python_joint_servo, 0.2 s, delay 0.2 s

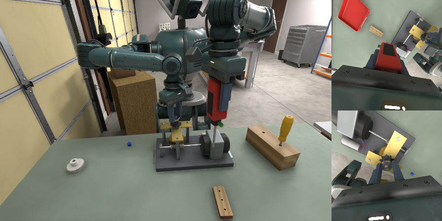R joints 102 29 -99 111 -81 83 39, 396 -72 176, 0 1 -100, 66 -75 -1, 29. L joints 112 3 -100 48 -68 98 -31, 565 32 320, 1 0 -100, -97 -26 -1, 42. Torso joints 488. Base. Camera 958 -104 526, -87 -1 -49, 3 100 -6
right.servo_j([1.777, 0.513, -1.732, 1.932, -1.420, 1.444, 0.677])
right.gripper.move(0.029)
left.servo_j([1.957, 0.052, -1.749, 0.834, -1.189, 1.715, -0.535])
left.gripper.move(0.042)
torso.move(0.488)
base.move(0.000, 0.000, 0.000)

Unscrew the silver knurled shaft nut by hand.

right.servo_j([1.734, 0.520, -1.682, 1.933, -1.444, 1.482, -0.312])
right.gripper.move(0.000)
left.servo_j([1.960, 0.051, -1.747, 0.833, -1.188, 1.717, -0.535])
left.gripper.move(0.032)
